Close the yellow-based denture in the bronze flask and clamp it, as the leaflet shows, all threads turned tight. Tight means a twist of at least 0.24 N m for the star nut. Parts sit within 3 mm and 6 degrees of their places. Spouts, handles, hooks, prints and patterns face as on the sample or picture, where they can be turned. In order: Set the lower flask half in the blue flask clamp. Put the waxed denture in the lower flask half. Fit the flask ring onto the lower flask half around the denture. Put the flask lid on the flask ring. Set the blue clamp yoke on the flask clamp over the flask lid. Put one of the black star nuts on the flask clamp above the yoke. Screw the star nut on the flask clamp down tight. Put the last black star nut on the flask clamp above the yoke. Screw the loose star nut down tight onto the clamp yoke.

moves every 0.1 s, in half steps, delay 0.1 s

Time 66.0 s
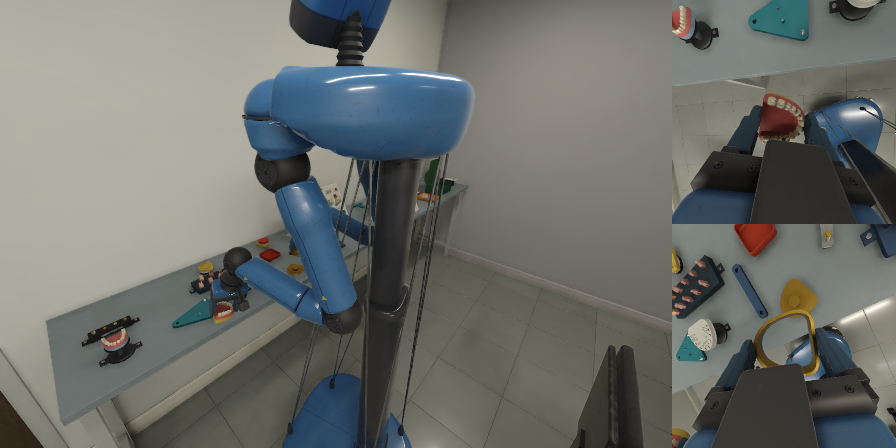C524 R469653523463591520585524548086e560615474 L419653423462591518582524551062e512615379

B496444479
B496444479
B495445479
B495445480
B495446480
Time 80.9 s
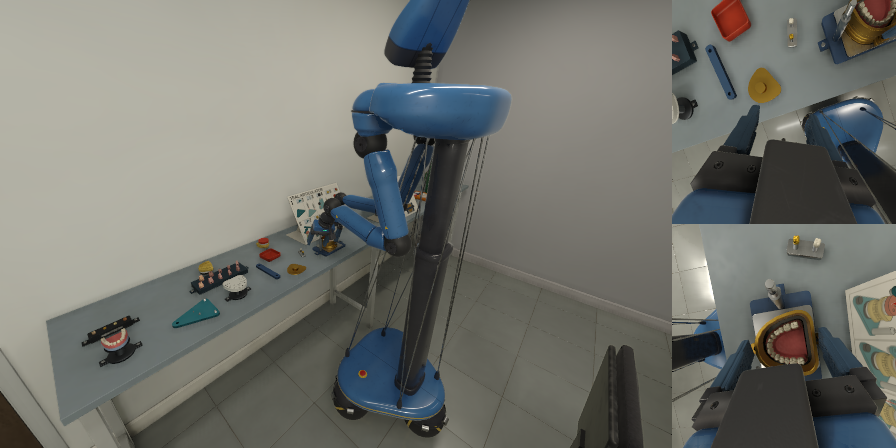C524 R497676592471591469426500567094e586620577 L484654532468591528593524528067e562615465

R500428500
R500440500
R500458500
R500478500
hold
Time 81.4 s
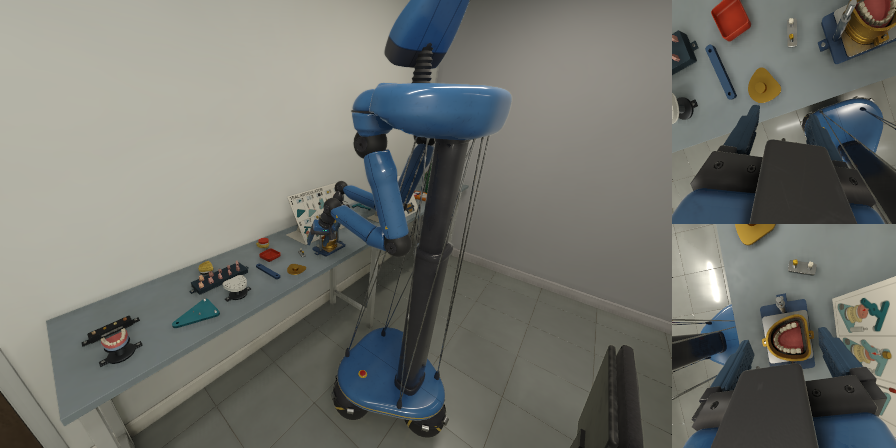C524 R497660592471591469426499567094e586620578 L484654532468591528593524528067e562615465

hold
L482518500498508495483
L462538501496516489500
L447552503496520485500
L440558504494524484500
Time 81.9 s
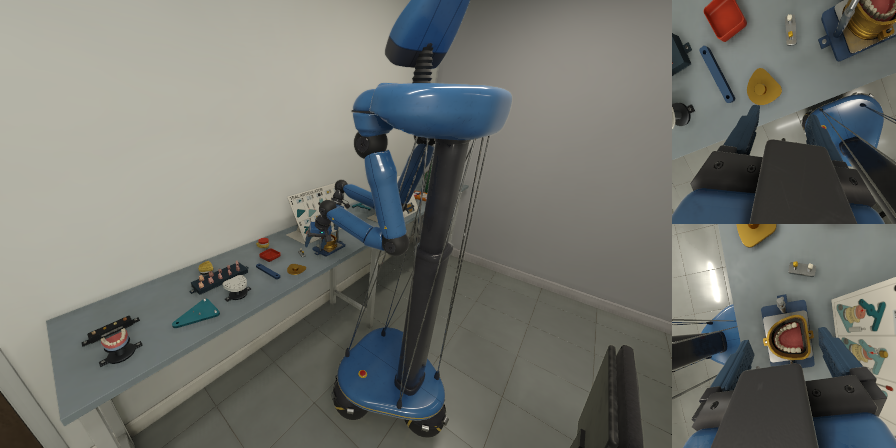C524 R497659591471591469426500567094e586620578 L480658532473592528595521522067e560617471

L437560503494526484500
L439560502494526484500
L444556502494524484500
L449550500495522487500
L461536499496516489500
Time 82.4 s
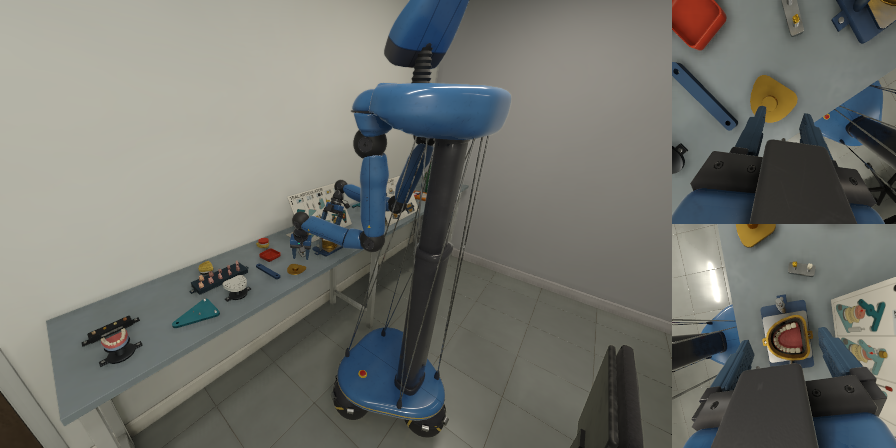C524 R497660592471591469426500567094e586620578 L463674533495596528600506498050e540623486

L475524501496510494500
L488512501499506497500
L496504498
hold
hold
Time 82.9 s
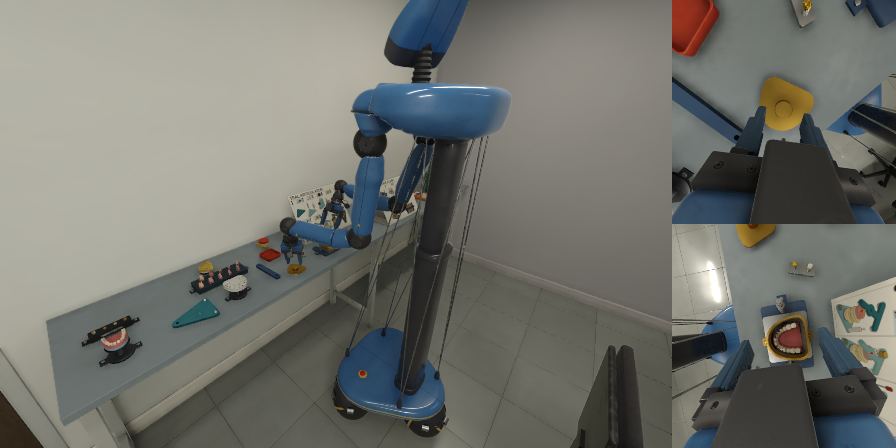C524 R497660592471591469426500567094e586620578 L457681533503596526599500488050e530623490

hold
L499500502
hold
hold
L502512505
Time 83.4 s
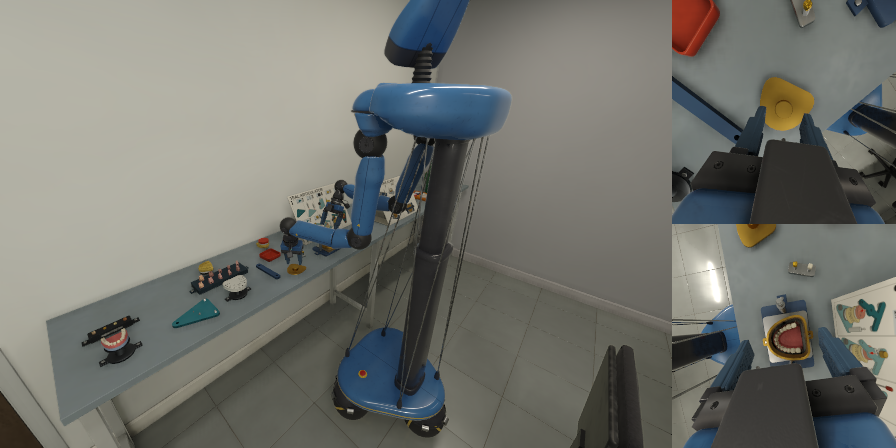C524 R497660592471591469426500567094e586620578 L457681533503596526599500488050e530623490

L503526512498498499500
L502530510
L499526506
L501524503
L502522501
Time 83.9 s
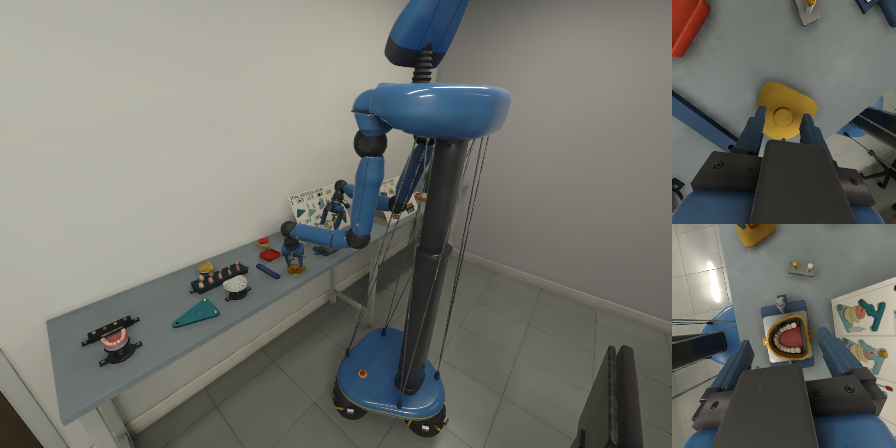C524 R497660592471591469426500567094e586620578 L457687535503597525599499489050e529622491

L503514499
hold
hold
L500498500500500500469
hold
hold
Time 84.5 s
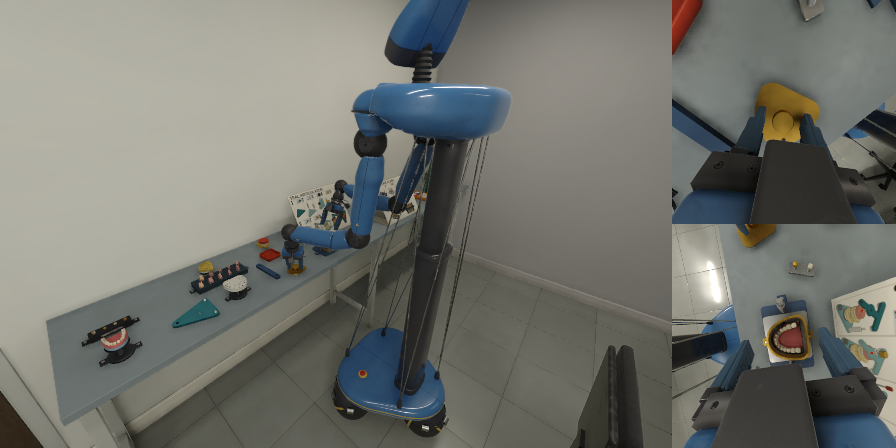C524 R497660592471591469426500567094e586620578 L457690535503597525599499489050e529622491

hold
hold
hold
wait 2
L500496500
L500478500
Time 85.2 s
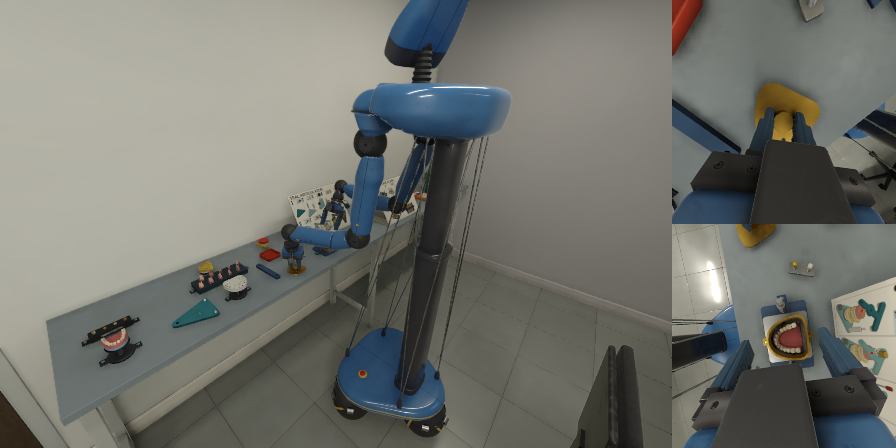C524 R497660592471591469426500567094e586620578 L457690535503597525599499489028e529622491

L500454500
L500440500
L500434500
L500446500
L500462500
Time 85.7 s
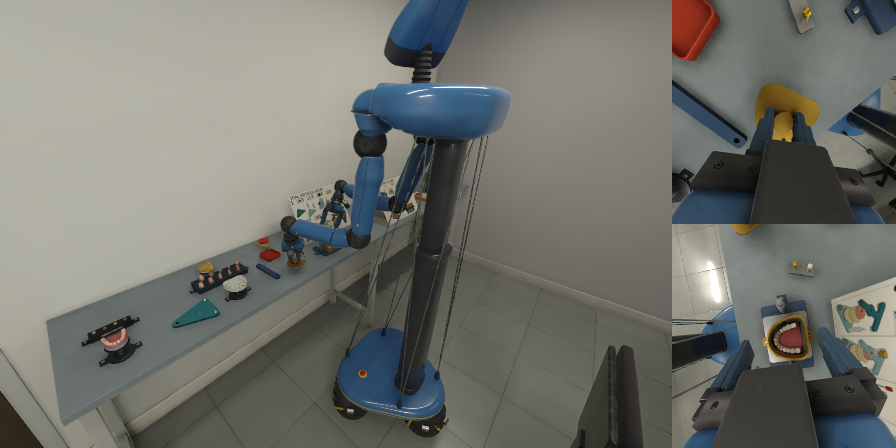C524 R497660592471591469426500567094e586620578 L457678535503597525599500489028e529623490

L500480500
hold
hold
R515496510504510497500 L513484519499488502500
R531494519506520496500 L527468540499476502500
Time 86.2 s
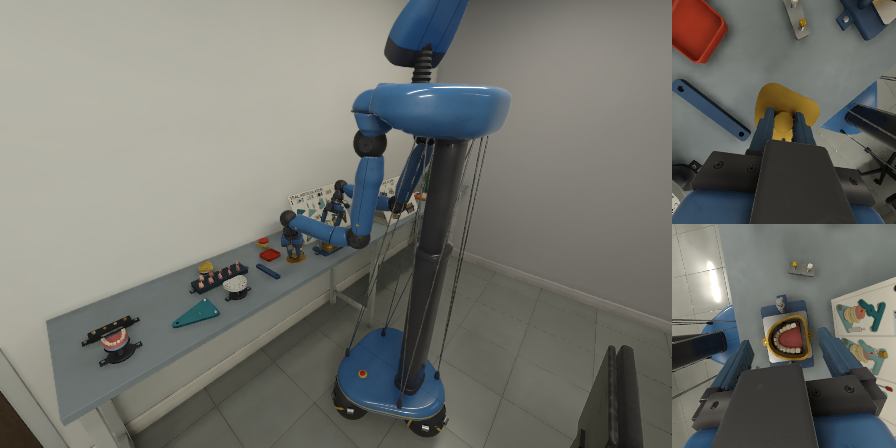C524 R497660592471591469426500567094e586620578 L457673535503597525599499489028e529623491

R546492524508528497500 L537458551498470499500
R553492528509532495500 L543454558498468499500
R559492529509534495500 L544454561498466499500
R562494528510532498500 L544454561498464499500
R567494526509532500500 L542456560498464499500
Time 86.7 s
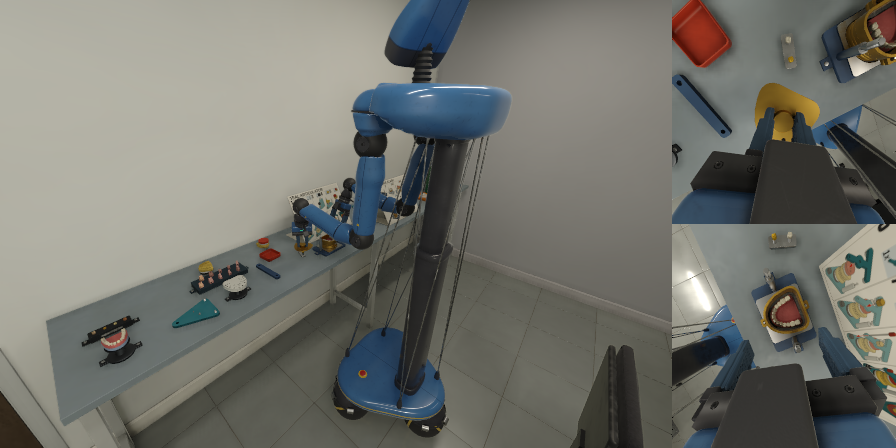C524 R509658598469593483446497584094e597622573 L467663549496597523599500517028e532623490

R572494526508534502500 L540460559498464499500
R575494523510534503500 L540468559500464500500
R575494523511532501500 L542474560502464501500
R577494524511532501500 L543486558502464501500
R577494524510532503500 L541496558502466501500
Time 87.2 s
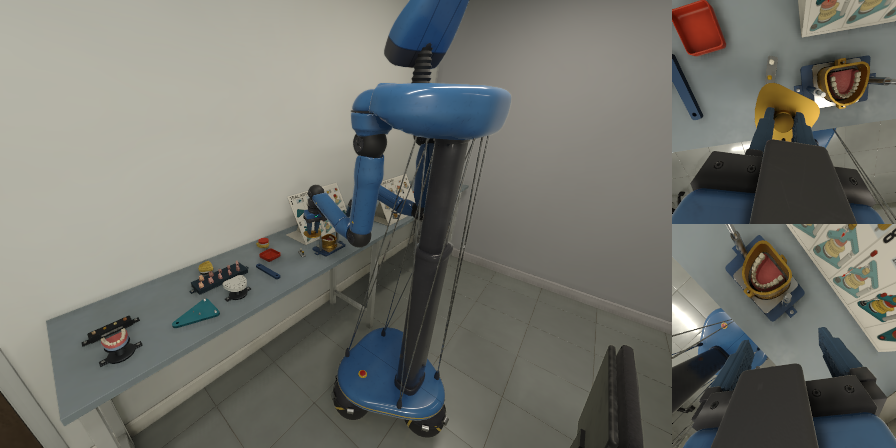C524 R529656605465594502475488596094e615622563 L478654566489598519587501550028e530622494

R577494524510534503500 L539500557502466501500
R577494524510534503500 L539504557502464501500
R574494522508532502500 L541504558504464502500
R569494522508528502500 L541506558504464502500
R554496517508522502500 L537512551504468502500
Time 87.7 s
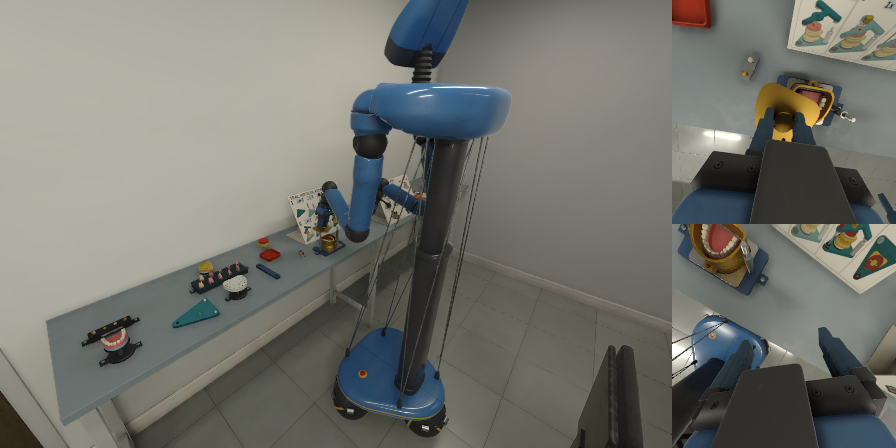C524 R550654612467592521506480598094e629618550 L489655582481597515565501576028e529621503

R537498511506516501500 L534518545502472501500
R519498507503508499500 L523536531502480501500
L512550517502488501500
L504550506
R499500497 L502538501
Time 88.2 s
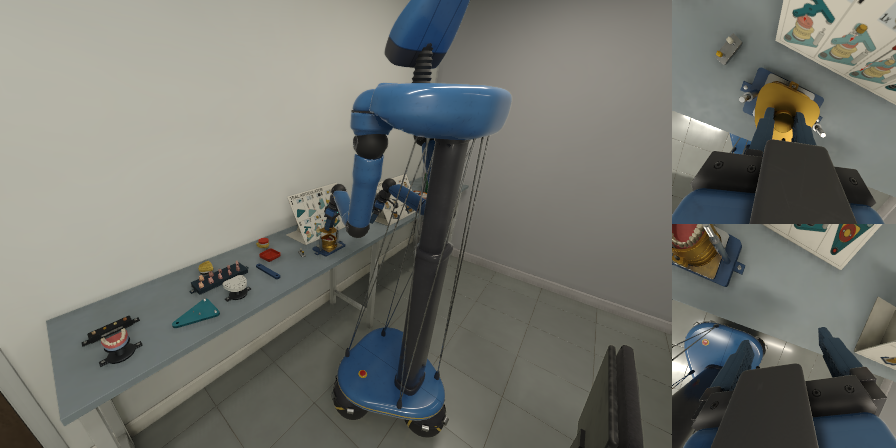C524 R559654615469591529518476595094e633615543 L497664593477597511546501589028e529620510

L501520498
L501506498
hold
hold
L500498500
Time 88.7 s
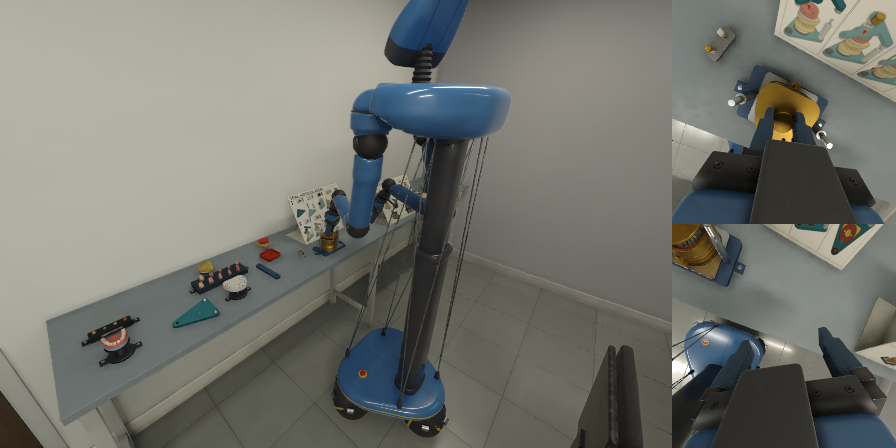C524 R559654615469591529518476595094e633615543 L497670593477597511546500589028e530620509

hold
hold
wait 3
L503496499
hold
hold
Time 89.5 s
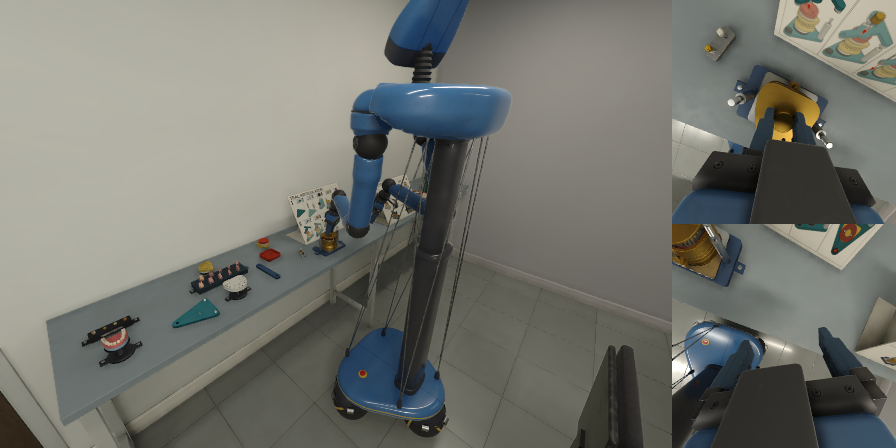C524 R558654615469591529518476595094e633615543 L497670593477597511546500589028e530620509

hold
L500508500
L502518501501498498500
L502516501
L500510500
L500508500
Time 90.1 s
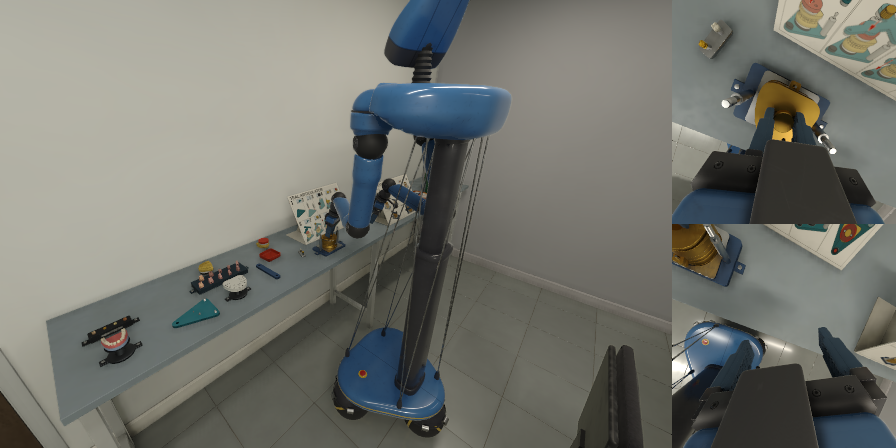C524 R558654615469591529518476595094e633615543 L497673593478597511545500589028e530620509

L503508499
L503504499
hold
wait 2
L500498500499500502513
hold
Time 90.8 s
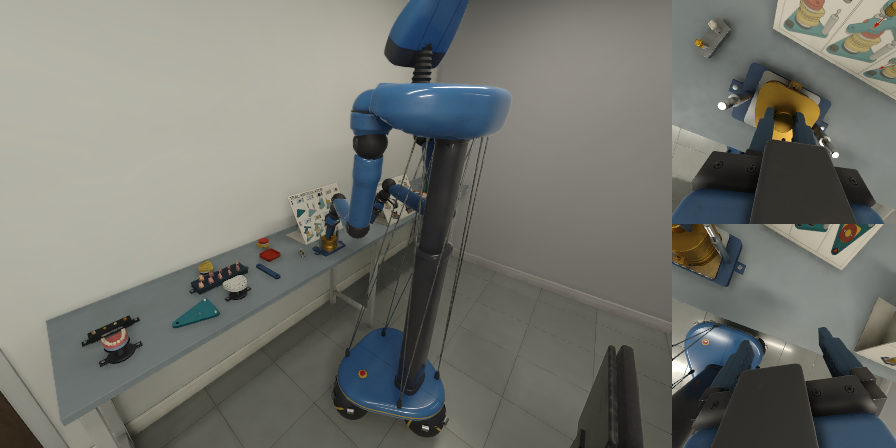C524 R558654615469591529518476595094e633615543 L497675593478597512545500589028e530620509

hold
hold
L501496498
L501480498
L500462500
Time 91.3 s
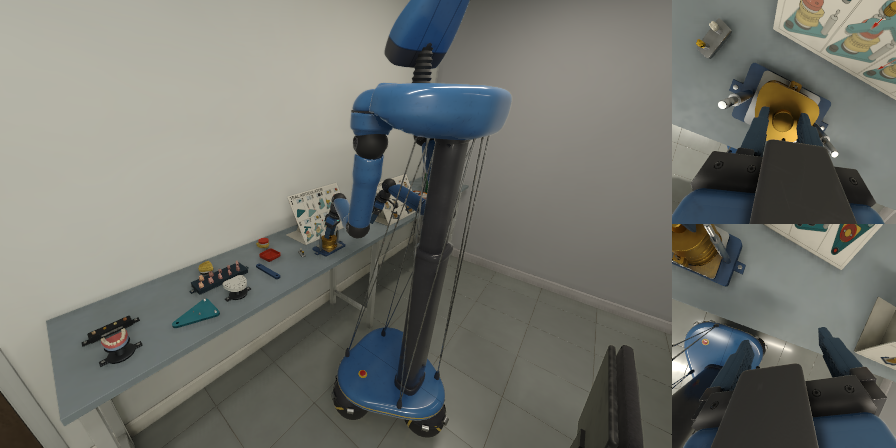C524 R559654615469591529518476595094e633615543 L497674593477597511545500589041e530620509

L500448500
L500446500
L500456500
L500468500
L500482500
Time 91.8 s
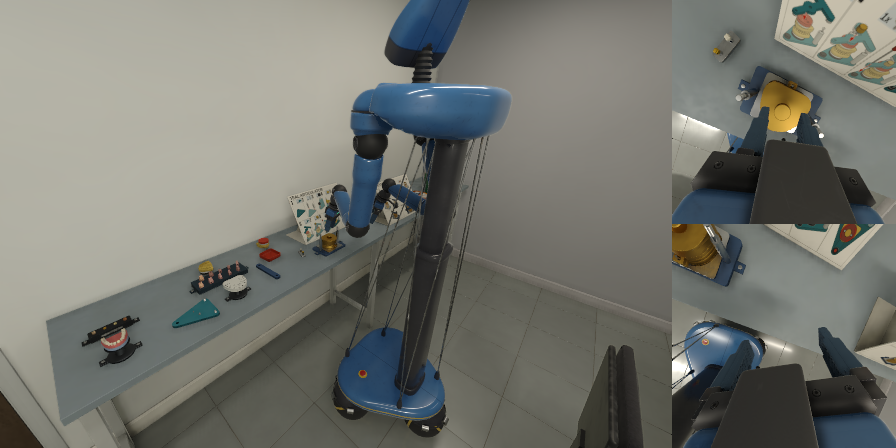C524 R559654615469591529518476595094e633615543 L497662593477597512545500589041e529620510

hold
hold
hold
hold
L472494484504506502504
L444490469505510504500
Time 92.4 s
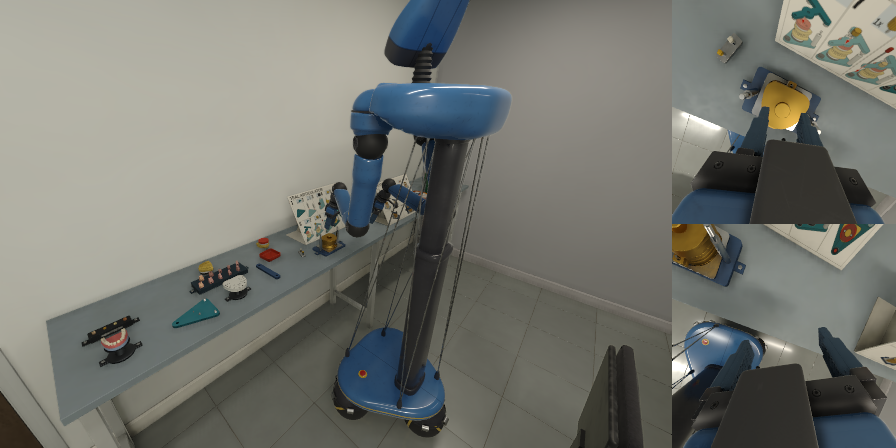C524 R559654615469591529518476595094e633615543 L497660593477597512546500589041e529620511

L429490455504512506500
L421494447503512508500
L421504442504510506500
L425512439504508506500
L429520435502506505500
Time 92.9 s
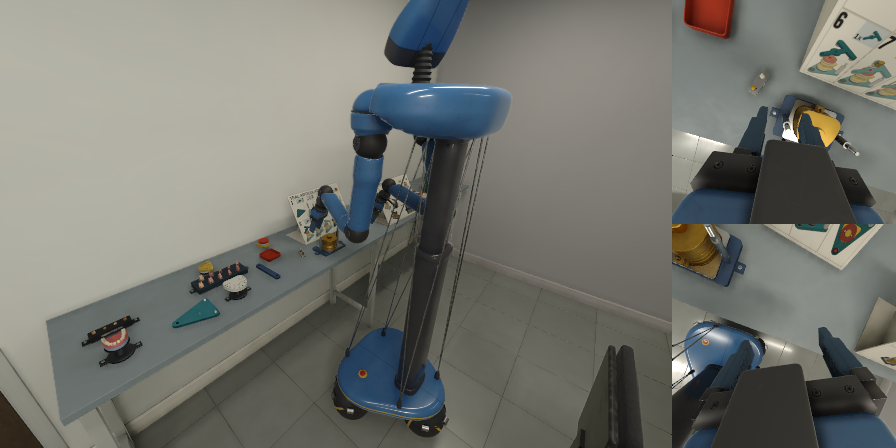C524 R558654615469591529518476595094e633615543 L476659579474595518555499583045e528622501

L433528432502506505500
L433530432
L434532430503502504500
L434534430503504504500
L435534431500504504500
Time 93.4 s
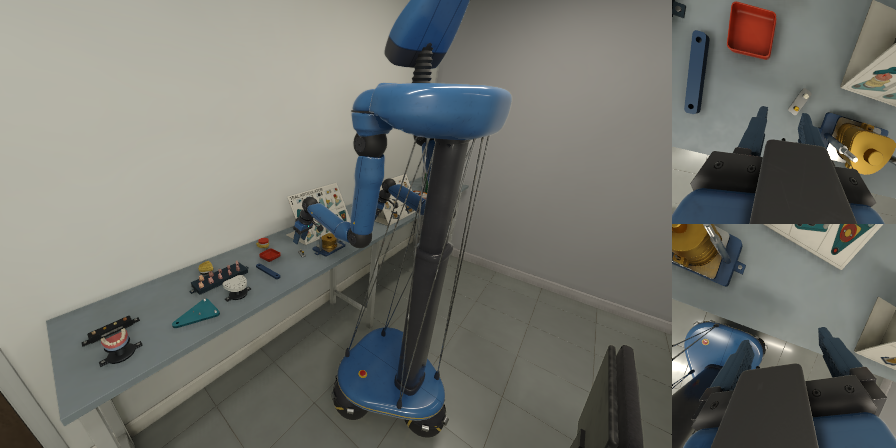C524 R559654615469591529518476595094e633615543 L458667560471593522559499581045e531623492

L435532433500502504500
L435532431503502504500
L434532430503502504500
L433532432503502504500
L437530437501502503500
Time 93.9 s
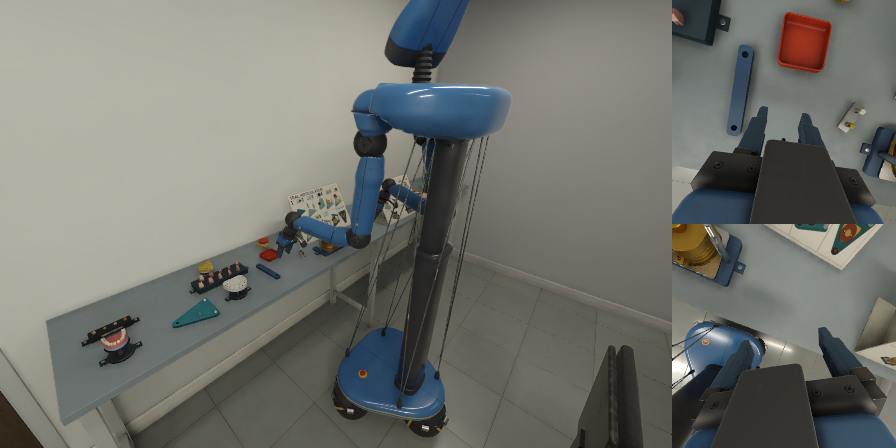C524 R559654615469591529518476595094e633615543 L439676541469592525561499579045e530623491

L443528439500502504500
L456520454500502504500
L473514469
L485506484
L495502496500500500500
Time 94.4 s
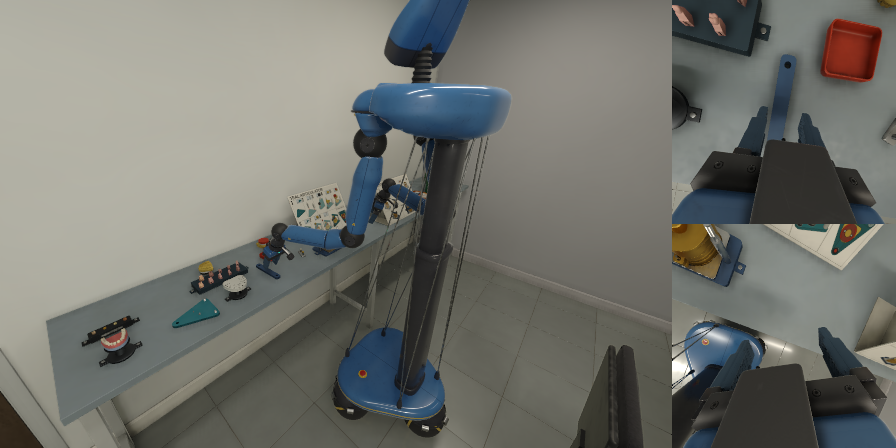C524 R558654615469591529518476595094e633615543 L427682529467591526563500578045e523622492

L498500499
hold
hold
hold
L489512508
L477524516
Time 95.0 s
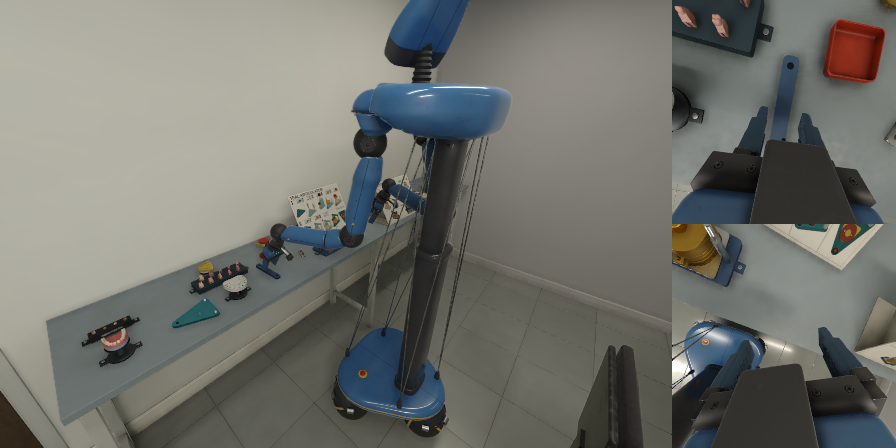C524 R558654615469591529518476595094e633615543 L427682528467591527563500578045e522622492

L478526514
L487526509
L496526505
L500524500
L500514500
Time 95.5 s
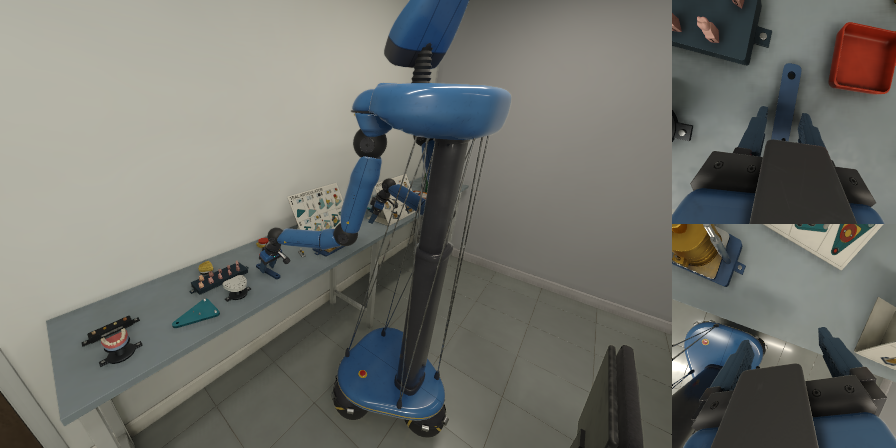C524 R558654615469591529518476595094e633615543 L422690531468591526563500578045e517621494

hold
hold
L500498500499502502470
hold
L500500500500500500500
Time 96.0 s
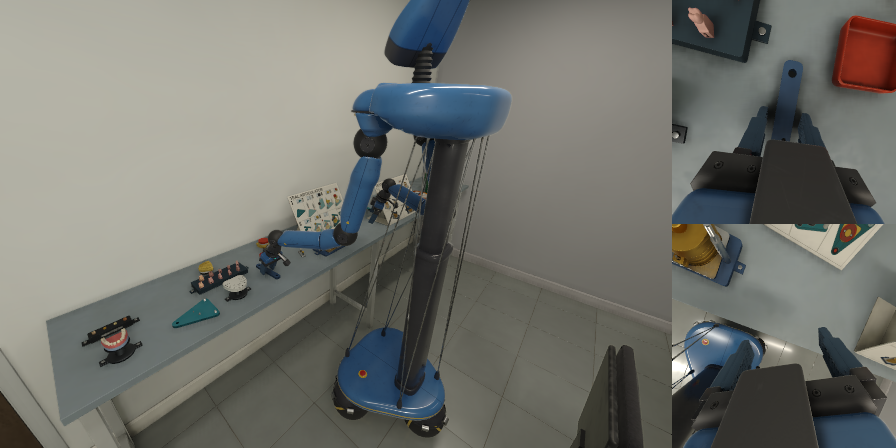C524 R559654615469591529518476595094e633615543 L422691531467591526563500578045e516621494

hold
hold
hold
hold
hold
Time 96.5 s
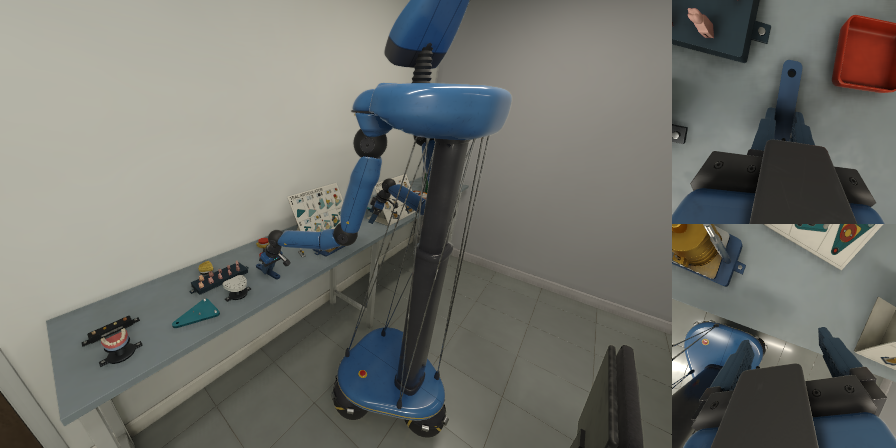C524 R559654615469591529518476595094e633615543 L422691531467591526563500578026e516621494

L500496500
L500476500
L500452500
L500440500
L503438499
L503446499
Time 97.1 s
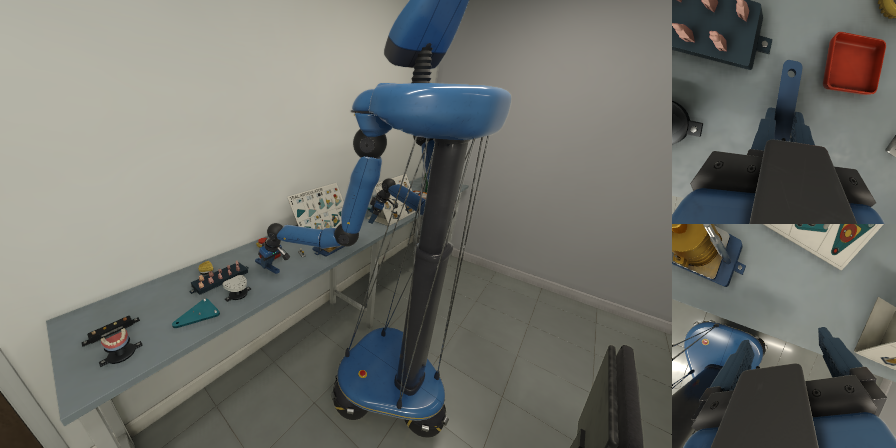C524 R558654615469591529518476595094e633615543 L422683531467591526563500578025e518621493

L500462500
L500480500
hold
L500498500
hold
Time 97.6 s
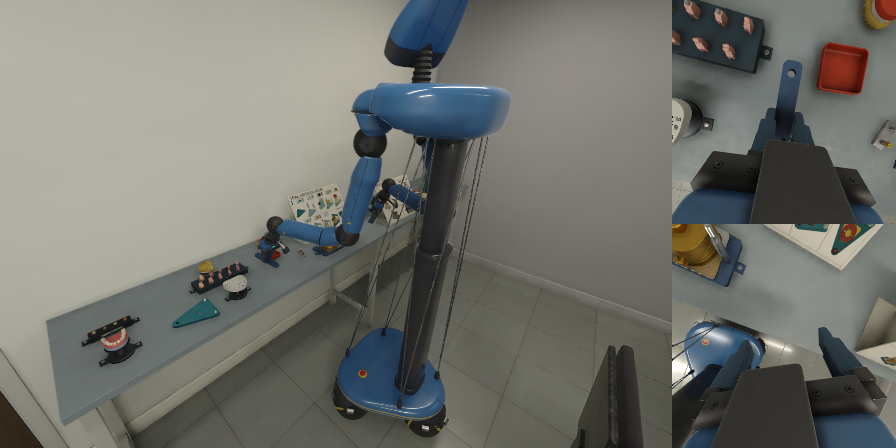C524 R558654615469591529518476595094e633615543 L422675531467591526563500577025e518621493

L503496504502502501500
L519490516500512500500
L534484530498522499500
L545480544498530499500
L552478549496534498500
L555476551496536498500
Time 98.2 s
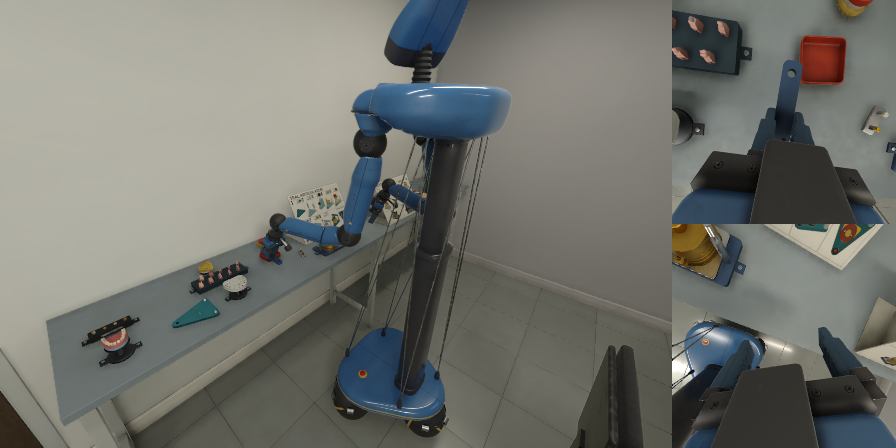C524 R558654615469591529518476595094e633615543 L429673537472591530574500567025e521621493

L555476551499536497500
L554476550499536497500
L554476550497536496500
L554476548496536498500
L554476548498536499500
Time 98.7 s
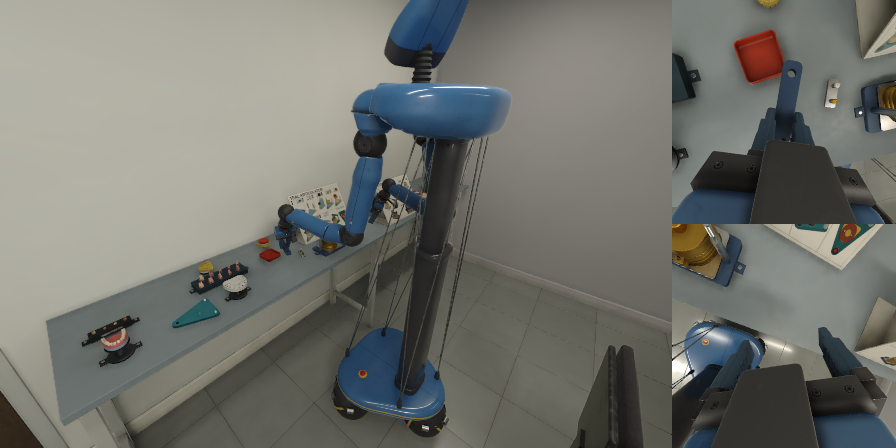C524 R558654615469591529518476595094e633615543 L444667551485593535592500538025e523622494

L555476551499536497500
L555476551497536496500
L554476548496536498500
L553476546498536499500
L555478547499536497500
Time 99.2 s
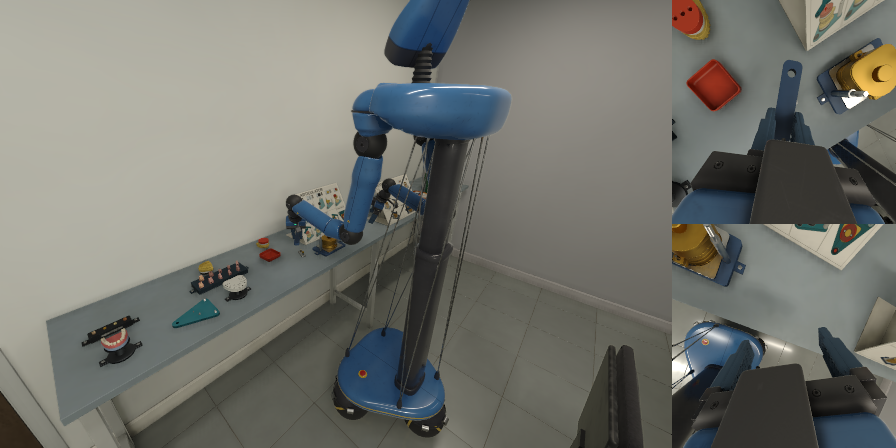C524 R558654615469591529518476595094e633615543 L459661565499594535600499504025e522621498

L554478548499536497500
L557482547499536497500
L562488546501536498500
L565492545504536497500
L568496544505536498500
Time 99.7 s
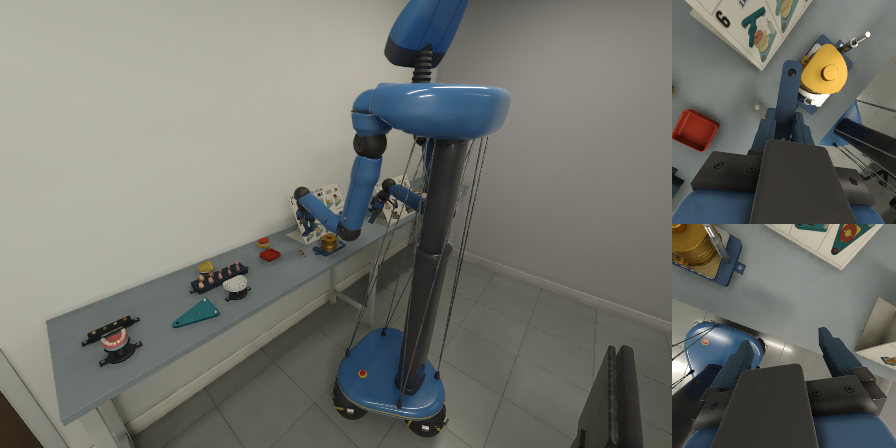C524 R558654615469591529518476595094e633615543 L474656578512594532595498470025e521620503

L571502541508536497500
L571504541508534497500
L568504539508534497500
L562506537507530499500
L542514523505520498500
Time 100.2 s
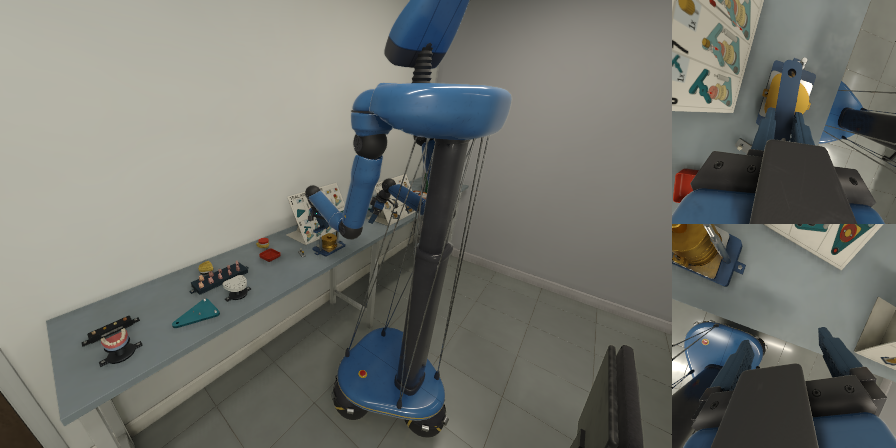C524 R559654615469591529518476595094e633615543 L494657590525592531580499440025e522620507

L520520510503510499500
L504514502
L500504500
hold
L501498498
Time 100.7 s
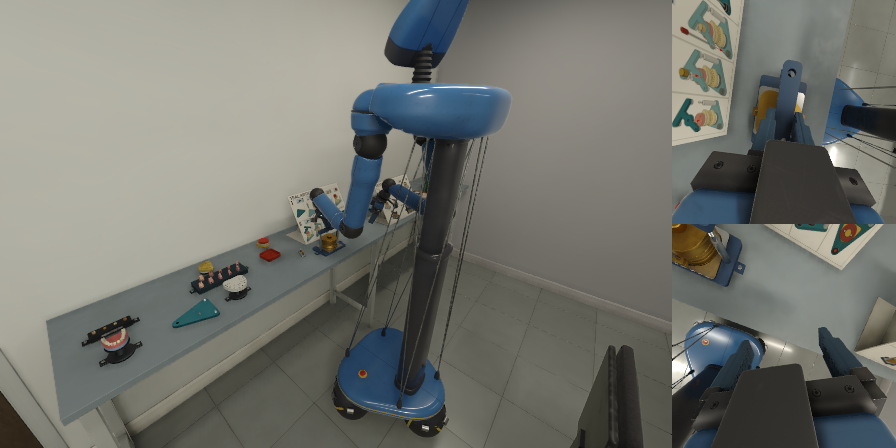C524 R558654615469591529518476595094e633615543 L500661594529591531573500432025e523620508

hold
L500498500
hold
hold
hold
L497500501503500499500
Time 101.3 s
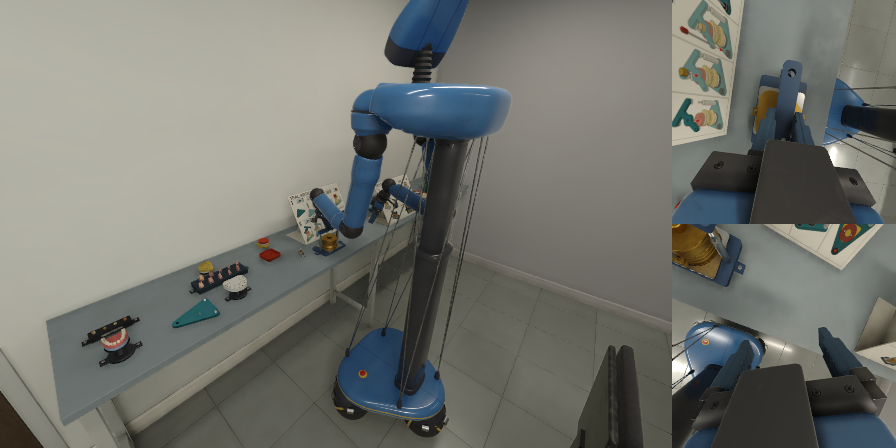C524 R558654615469591529518476595094e633615543 L500661594528591531574500432025e523620508

L495504502
L497506501
L498506499
L500510500
L500516500
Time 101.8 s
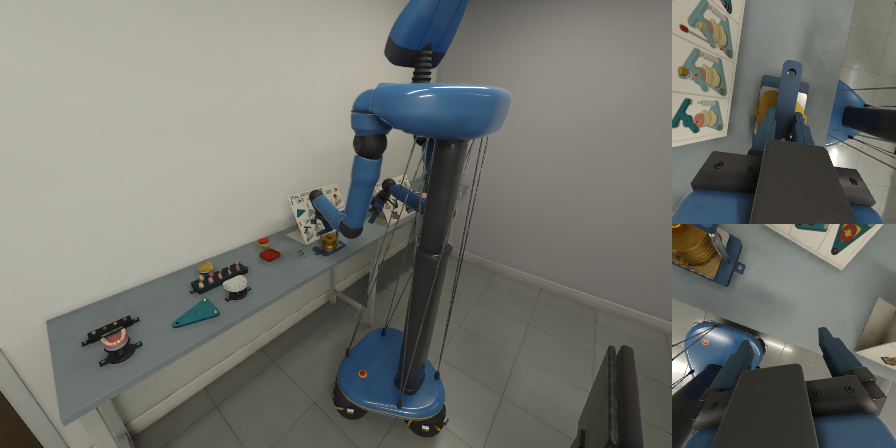C524 R558654615469591529518476595094e633615543 L499663594529590532574500432025e523620507

L500524500
L500528500
L500526500
L500518500
L500510500
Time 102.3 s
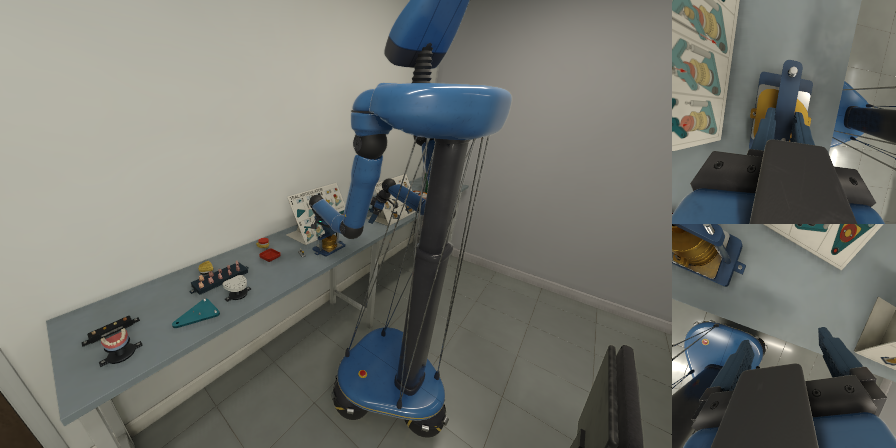C524 R558654615469591529518476595094e633615543 L499671594529590532574500432025e523620507

hold
L500500500
hold
hold
L500498500
L500500500501500498512
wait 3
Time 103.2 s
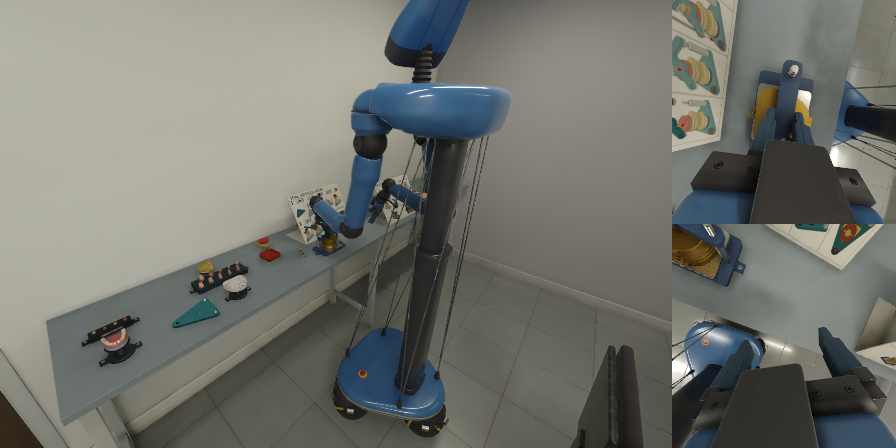C524 R559654615469591529518476595094e633615543 L499671594529591531573500432025e523620507

hold
hold
L500494500
L500472500
L500450500
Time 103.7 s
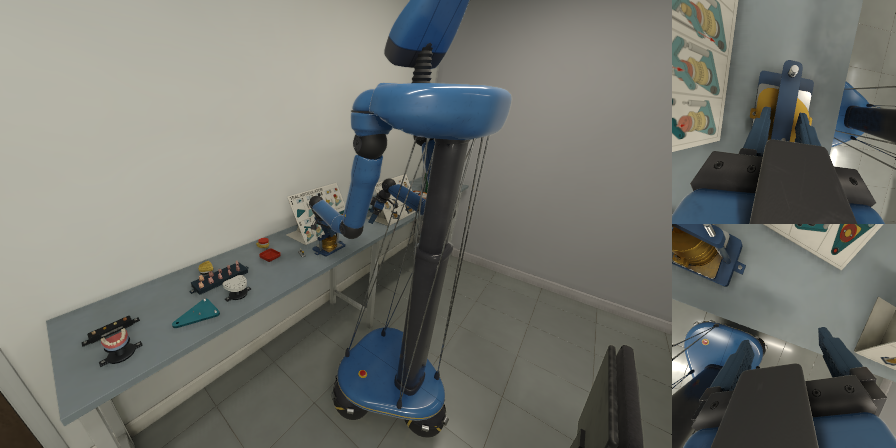C524 R558654615469591529518476595094e633615543 L499671594529590531573500432037e523620507

L500446500
L500456500
L500474500
hold
hold
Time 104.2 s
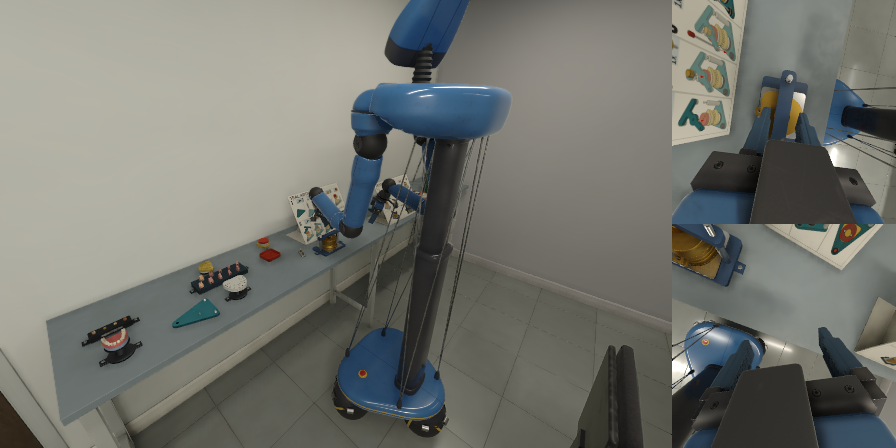C524 R559654615469591529518476595094e633615543 L499659594529590531573500432037e523620508

hold
hold
L497498479500490504500
L490496455499478506500
L486494442499472506500
L485494435500468509500
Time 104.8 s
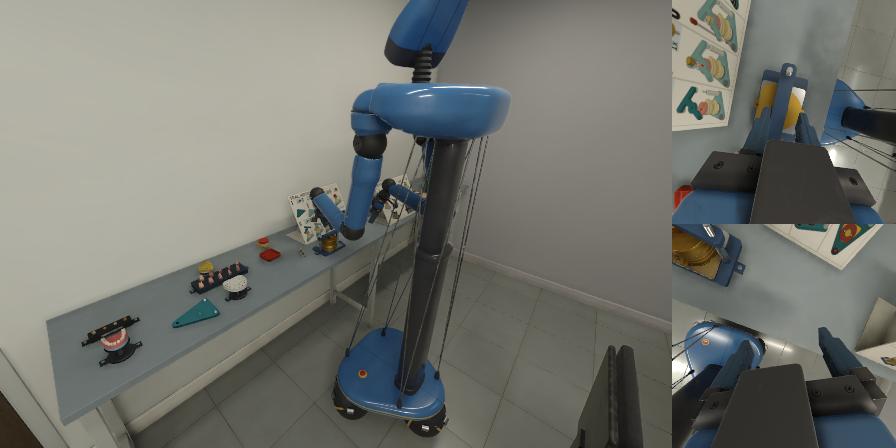C524 R558654615469591529518476595094e633615543 L498659589524591533579502438037e525621503

L484494432500466509500
L484494432500468509500
L484494432498468508500
L482496431498466508500
L482496431500466509500
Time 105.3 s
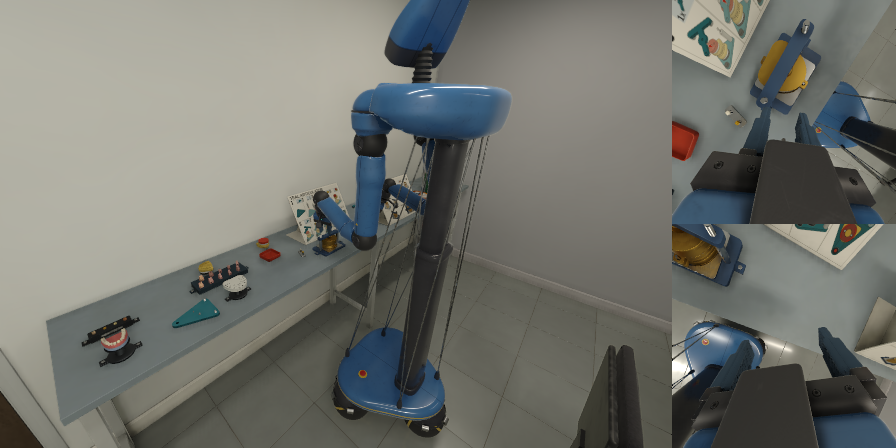C524 R559654615469591529518476595094e633615543 L494657573507592538592508462037e536623486

L484494432500466509500
L483492430498466508500
L483494430498468508500
L483494430500468509500
L483494430500466509500
